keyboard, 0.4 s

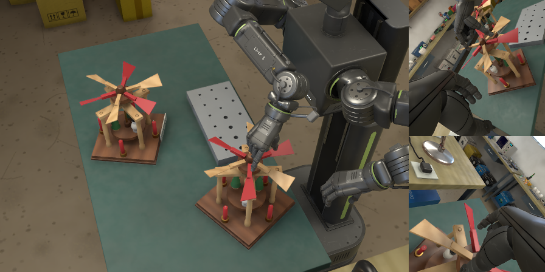R 138 983 778, 0 100 0, -68 0 -73, 55, tips 12 -8 104, 13 82 105, 5 36 63, -9 33 55, -18 32 50. L 307 971 650, 0 100 0, 96 0 -28, 36, tips 12 -15 104, 18 -63 105, 3 -64 105, -10 -64 102, -23 -66 92. Base. Camera 1233, -1 75 66, 100 1 0

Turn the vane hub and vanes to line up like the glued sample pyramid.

R> a4 r13 w3 q13 x21 thumb 0 5 0 index 1 -14 0
